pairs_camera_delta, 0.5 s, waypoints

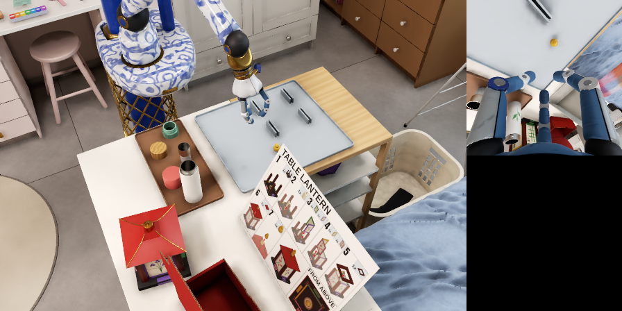R 66 -130 1457, 23 74 63, 56 43 -71, 35, tips 0 -25 147, 22 13 147, -22 13 147. Base. Camera 1195, -4 -65 -75

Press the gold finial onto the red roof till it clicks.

position x=+81 y=+59 z=+70 rotation rx=+7.2 ry=-12.9 rz=+2.0 grip=-1 thumb thumb_x=+0 thumb_y=+0 thumb_z=+0 index index_x=+0 index_y=-1 index_z=+0 middle middle_x=+0 middle_y=+0 middle_z=+0
